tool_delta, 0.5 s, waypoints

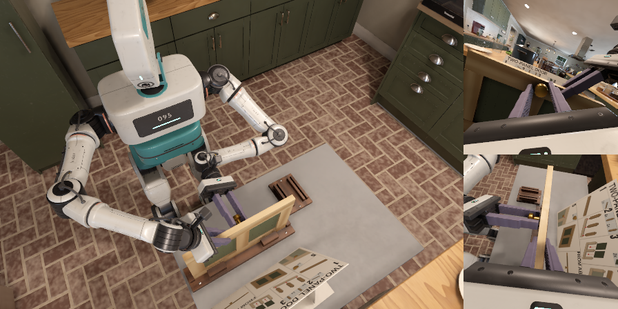R -40 912 302, 48 84 27, 49 0 -87, 19. L 3 911 355, 49 1 -87, -74 -52 -42, 42. Base. Camera 1171, -2 83 56, 100 2 0

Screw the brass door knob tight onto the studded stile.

R499500501500500500481 L500501500500501378500 B500500500
